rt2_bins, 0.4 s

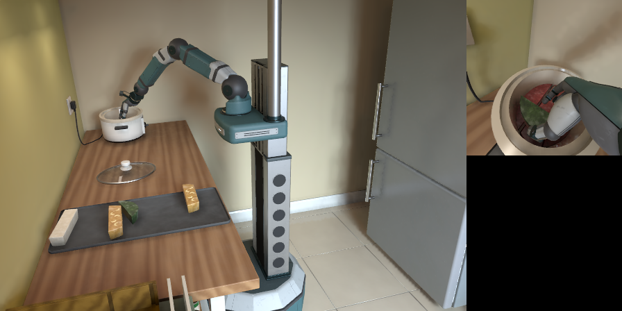R 586 -534 128, 46 8 -88, 17 -98 0, 38, tips 15 9 124, 15 80 126, 6 45 62. Base. Camera 438 1579 711, -21 -90 -38, -97 24 -4

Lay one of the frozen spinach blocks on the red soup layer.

0 133 91 131 128 128 121 180 128 132 128 128 127 128 128 127 133 128 128 128
